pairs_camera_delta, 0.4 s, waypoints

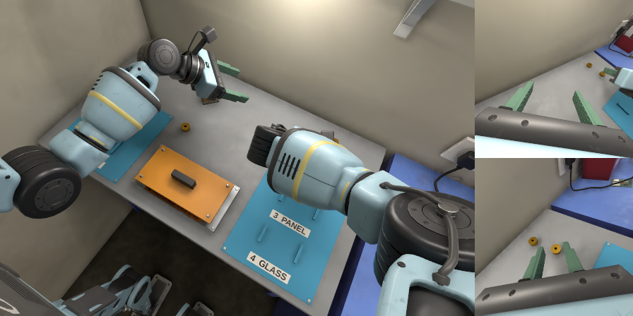R 219 0 648, 76 10 64, 25 86 -44, 36. L 2 -184 663, 77 8 63, 26 86 -43, 78. Base. Camera 624, 4 -46 -89

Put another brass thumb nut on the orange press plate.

R: position x=+18 y=+12 z=+34 rotation rx=+0.0 ry=+0.2 rz=+0.4 | L: position x=+0 y=+0 z=+0
